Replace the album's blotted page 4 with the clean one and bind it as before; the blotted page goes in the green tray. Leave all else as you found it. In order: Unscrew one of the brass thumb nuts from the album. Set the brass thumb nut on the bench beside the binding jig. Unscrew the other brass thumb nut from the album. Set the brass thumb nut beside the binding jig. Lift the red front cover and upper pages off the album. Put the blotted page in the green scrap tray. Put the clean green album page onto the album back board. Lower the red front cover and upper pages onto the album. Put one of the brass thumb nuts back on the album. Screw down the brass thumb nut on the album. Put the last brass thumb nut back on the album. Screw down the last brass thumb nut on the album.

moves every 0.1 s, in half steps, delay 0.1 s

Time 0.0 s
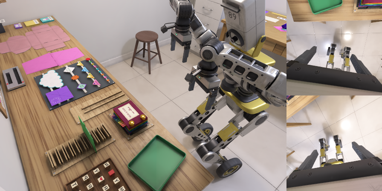C543 R545621457500600500463500593110e549579528 L557629387500600500463500593110e615588345

hold
R500496500 L500496500
R500486500e500486500 L500486500e500486500
R500472500e500470500 L500472500e500470500
R500458500e500460500 L500458500e500460500
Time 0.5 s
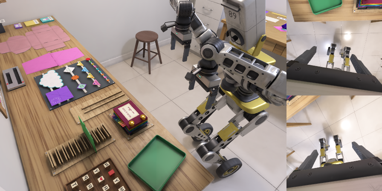C543 R545619457500600500463500593110e550578528 L557628387500600500463500593110e615587346

R500450500e501458498 L500450500e500456503
R500452500e501458498 L500452500e499458502
R500456500e500458500 L500456500e500460500
R500460500e500458500 L500460500e500460500
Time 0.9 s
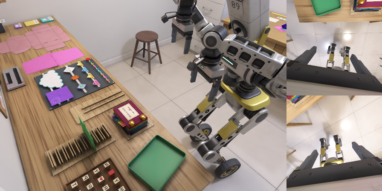C543 R545608457500600500463500593110e550569528 L557617387500600500463500593110e615578346

R500460500e500460500 L500460500e500458500
R500462500e500460500 L500460500e500460500
R500462500e500460500 L500462500e500460500
R500462500e500460500 L500462500e500460500
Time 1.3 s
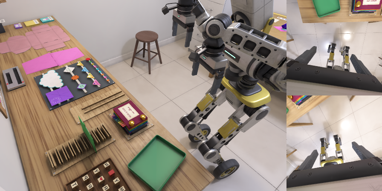C543 R545599457500600500463500593110e550560528 L557608387500600500463500593110e615569346

R500460500e500460500 L500460500e500460500
R500460500e500460500 L500460500e500460500
R500464500e499462502 L500464500e501462498
R500474500e498464503 L500476500e500464497
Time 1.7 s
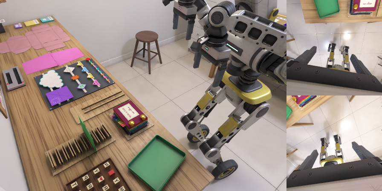C543 R545591457500600500463500593110e550551528 L557599387500600500463500593110e615560346

L500490500
hold
hold
hold
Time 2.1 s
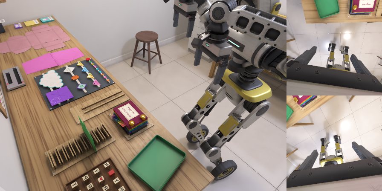C543 R545589457500600500463500593110e549547528 L558597388500600500463500593110e615555345

hold
L500498500 B500500499
B500500490
B500500474
B500500457
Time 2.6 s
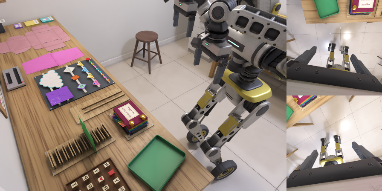C543 R545589458500600500464500593110e550547529 L557597388500600500464500593110e614555346

R500500503 L498500503 B500500449
B500500452
L500500500 B500500465
B501500484
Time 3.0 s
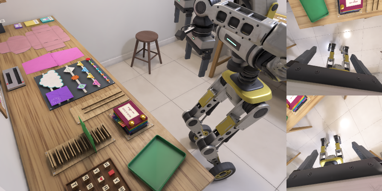C543 R545589470500600500477500597110e561547539 L548597399500600500477500597110e598555349

R500498497 L502500497 B506500498
B515500502
B526500501
B537500500
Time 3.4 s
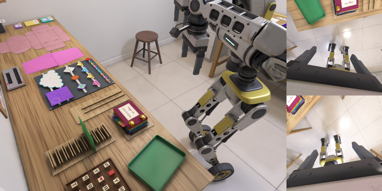C543 R544588471500600500480500598110e560547540 L544597401500600500480500598110e593555349

B546500499
B553500499
B559500499
B564500500
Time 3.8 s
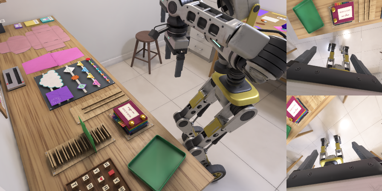C543 R525588468500600500480500598110e542547537 L525597397500600500480500598110e574555346

B567500500
B567500499
B565500499
B562500499
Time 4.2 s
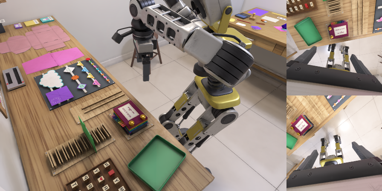C543 R497588462500600500480500598110e514547531 L497597391500600500480500598110e546555340

B558500500
B552500500
B543500500
B534500499
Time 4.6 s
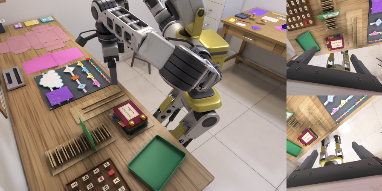C543 R471588457500600500480500598110e489547526 L472597386500600500480500598110e521555335

B524500500
B513500500
B504500503
B500500512
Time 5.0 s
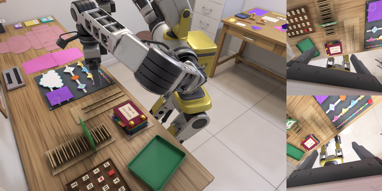C543 R460589455500600500481500598110e478547524 L461597384500600500480500598110e510555333

B499500527
L500500497 B500500542
R500500497 B500500554
B500500563
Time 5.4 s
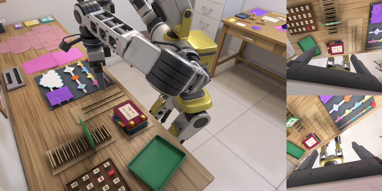C543 R460588451500600500475500597110e472547519 L464597380500600500475500597110e518555331

L501500498 B500500569
B501500572
B501500572
B500500568
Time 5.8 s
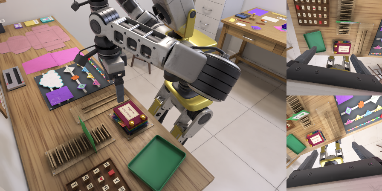C543 R460588431500600500455500589110e458547502 L480597363500600500454500589110e541556327

B500500560
B500500550
L499500502 B500500538
B500500524
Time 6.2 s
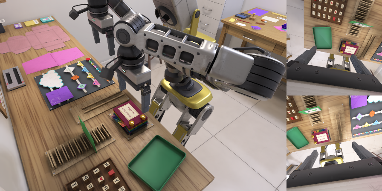C543 R463588417500600500440500580110e448547485 L494597353500600500440500580110e562556328

L499500502
R499500502
L497500500
hold
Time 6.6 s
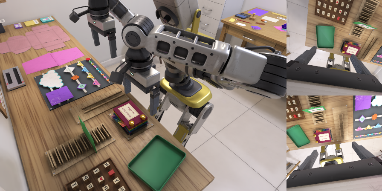C543 R464588412500600500436500576110e446547481 L499597351500600500435500576110e566556329

R500500500 L500500500
hold
hold
R493512502500518500500 L498510506500510500460
R485528503500540500500 L495524514500520500460
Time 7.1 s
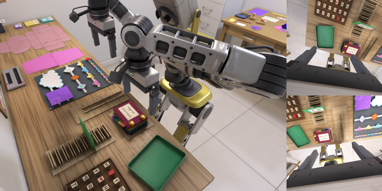C543 R464589413500600500437500577110e446547481 L498597351500600500436500577108e566555329

R471552505500562500500e497508518 L489546524500532500460
R460572510500578500500e493510522 L486564535500542500474
R453586512500586500500e490516523 L483576542500546500500
R452590514500588500500e487518517 L482582547500546500500
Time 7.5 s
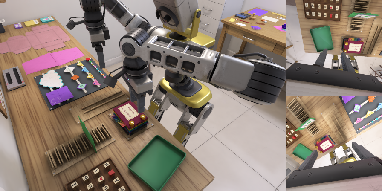C543 R457601414500600500481500598110e445549485 L496608357500600500458500591044e563558328

R450592512500586500500e476532515 L482584547500546500500
R450590512500586500500e470542510 L482584547500546500500
R453588512500588500500e466550509 L482584547500546500500
R457580510499584502500e466556509 L482582547502546501500
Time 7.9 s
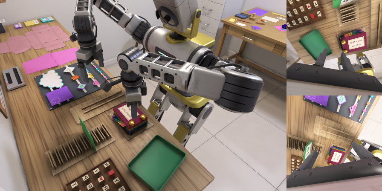C543 R448619417500600500537500593110e440555488 L493624366500600500488500599044e553564327

R467560507499570502500e476542505 L484578543502546501500
R479536504500550500500e486526505 L485572539500544500500
R492516501500526500500e493514502 L490552530500536500500
L494532518502524501500
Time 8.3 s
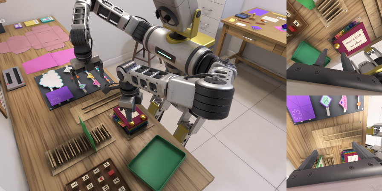C543 R440632418500600500580500560110e435564489 L489643376501600500525500597044e541571328

L497514508502512501500
R500498500500500500500
hold
hold
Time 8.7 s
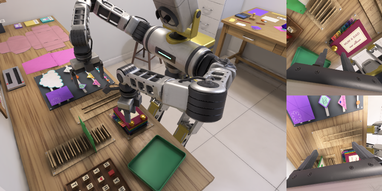C543 R440633418500600500581500559110e435565489 L488646378500600500533500594044e538573328

hold
L500514500500502500496
L500528500499504502500
L502542501500506500500
L500546503500506500500
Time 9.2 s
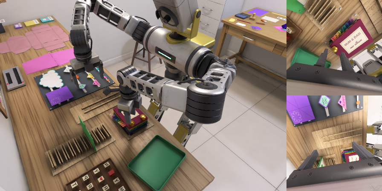C543 R440633419500600500581500559110e435565489 L488648378500600500534500594040e537575328

L499540502500506500500
L500528500e490508503
L500514500500502500500
L500504500
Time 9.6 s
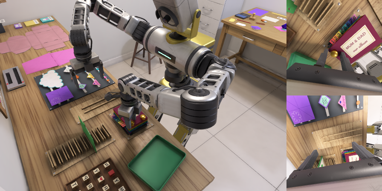C543 R440633418500600500581500559110e435565489 L488657378500600500538500592040e535579328

hold
hold
L500500500500500500472
hold
hold
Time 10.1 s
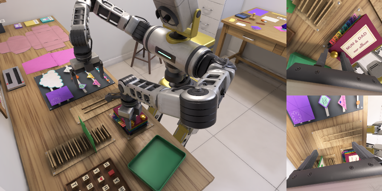C543 R440633419500600500581500559110e435565489 L488657378500600500539500592038e535579328

hold
L500500500500474500500
L500500500500426500500
L500500500500392500500e498486506
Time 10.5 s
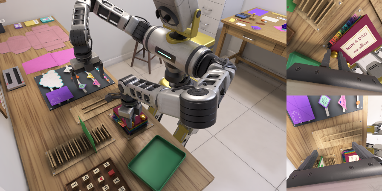C543 R440633419500600500581500559110e435565489 L488658378500600500537500593023e535579328

L500500500500380500500
L500500500500378500500
L500498500500380500500e498484509
L499498502500380500500
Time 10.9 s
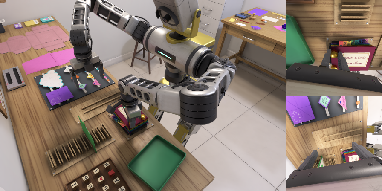C543 R440633418500600500581500559110e435565489 L488657378500600500450500587023e534576329

L499498502500378500500
L499500502500378500500e496482509
L500500503500380500500
L500498503500380500500e499476512
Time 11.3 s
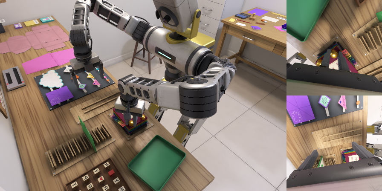C543 R440633418500600500581500559110e435565489 L488657378500600500404500526023e534573331

L500500503502380501500
L500500503502380501500
L499498502500380500500e496476515
L499498502500380500500
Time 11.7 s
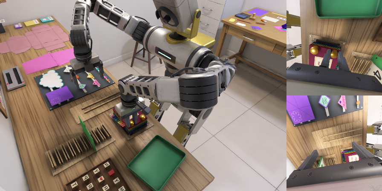C543 R440633418500600500581500559110e435565489 L488657378500600500426500433023e533569333

L499498502502380501500
L499500502502378501500e497472520
L499498502500378500500
L499498502500380500500
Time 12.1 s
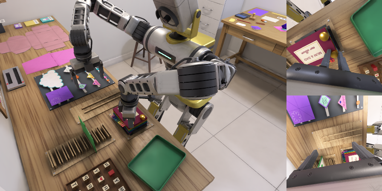C543 R440633418500600500581500559110e435565489 L488657378500600500506500400023e533563337

L498498499500380500500
L498498499500380500500e494468531
L498498499500380500500
L500498500500380500500
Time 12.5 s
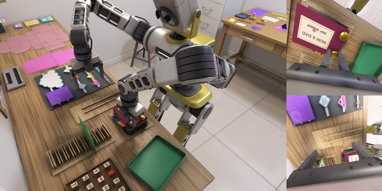C543 R440633419500600500581500559110e435565489 L488657378500600500582500442023e531557343

L501498498500378500500
L501498498500406500500
L500498500500454500500
L500498500500488500512
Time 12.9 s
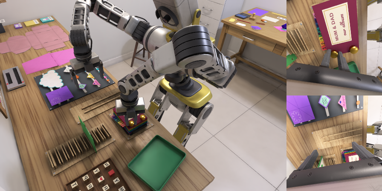C543 R440633419500600500581500559110e435565489 L488657378500600500598500521023e530550350

hold
L500500500
hold
hold
hold
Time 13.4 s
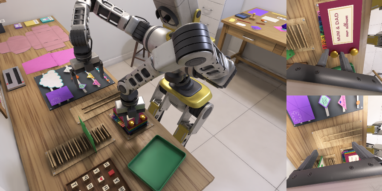C543 R440633418500600500581500559110e435565489 L488657378500600500596500526035e530550351

L500500500500548500500
L500500500500596500500
L500500500500614500500
L500500500500616500500
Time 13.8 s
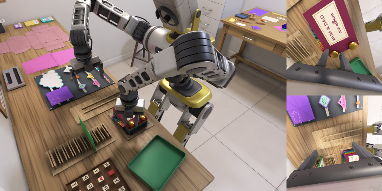C543 R440633418500600500581500559110e435565489 L488657378500600500598500481035e531553347

L500500500499616502500
L498500499499616502500
L500500500500616500500e504524478
L500500500500616500500
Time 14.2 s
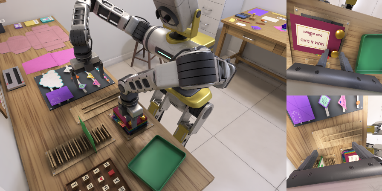C543 R440633418500600500581500559110e435565489 L488657378500600500550500413035e532560339

L500500500500616500500
L500500500500616500500
L500500497500616500500e504522485
L501500498500616500500
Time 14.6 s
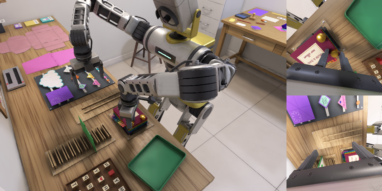C543 R440633418500600500581500559110e435565489 L488657378500600500466500406035e533565335

L500500500500616500500
L500500500500616500500
L500500500500616500500e502516491
L500500500500616500500
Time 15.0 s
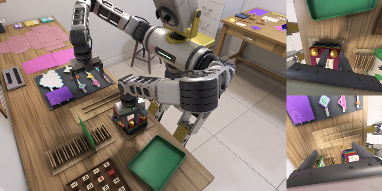C543 R440633418500600500581500559110e435565489 L488657378500600500406500465035e534570332

L500500500500616500500
L500502500500616500500e500516493
L498500499500616500500
L500500500500616500500
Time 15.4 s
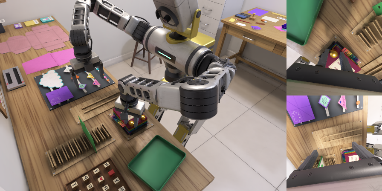C543 R440633418500600500581500559110e435565489 L488657378500600500412500548035e534574330

L500500500500616500500e502512494
L500500500500616500500
L500500500500616500500
L500500500500608500500
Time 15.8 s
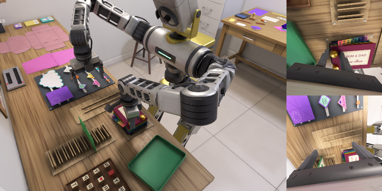C543 R440633419500600500581500559110e435565489 L488657378500600500480500598035e535577329

L500500500500568500500e501500498
L500500500499524502482
hold
hold
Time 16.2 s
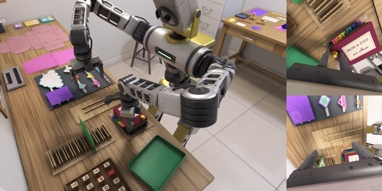C543 R440633419500600500581500559110e435565489 L488657378499600500521500598023e535578328

hold
L498500499500492500500
L498500499500450500493
L498500499500406500504
